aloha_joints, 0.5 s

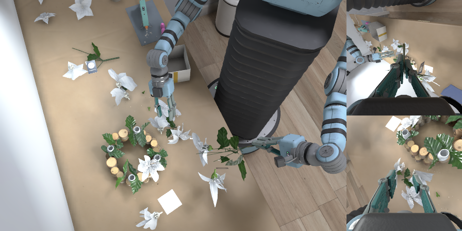R joints 8 24 84 45 -66 -10, 449 -285 125, 46 31 -84, 13 -95 -28, 42. L joints 52 2 49 46 -108 150, 492 71 289, -16 -67 -72, 60 52 -61, 3. Torso joints 476. Camera 869 -63 1230, -35 -16 -92, -39 92 -1
[0.909, 0.030, 0.855, 0.800, -1.882, 2.617, 0.02, 0.140, 0.425, 1.459, 0.786, -1.150, -0.176, 0.35, 0.476]

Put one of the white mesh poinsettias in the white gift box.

[0.924, 0.077, 0.824, 0.836, -1.890, 2.748, 0.00, 0.194, 0.334, 1.329, 0.743, -1.141, 0.111, 0.35, 0.476]
